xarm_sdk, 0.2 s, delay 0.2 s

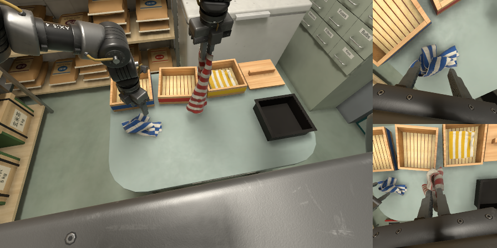R 568 -161 306, 11 0 -99, 16 -99 1, 10. L 531 100 122, 0 0 -100, -77 -64 0, 59. Camera 115 -12 682, 48 -9 -87, -18 -98 0
right.set_servo_cartesian([567.7, -160.5, 306.2, 179.2, -6.5, 9.1])
right.set_gripper_position(79)
left.set_servo_cartesian([530.9, 99.6, 122.1, -180.0, -0.1, -50.0])
left.set_gripper_position(459)

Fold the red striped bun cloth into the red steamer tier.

right.set_servo_cartesian([602.5, -160.5, 319.1, 179.6, -8.2, 3.5])
right.set_gripper_position(39)
left.set_servo_cartesian([530.7, 99.9, 122.0, -180.0, -0.1, -50.0])
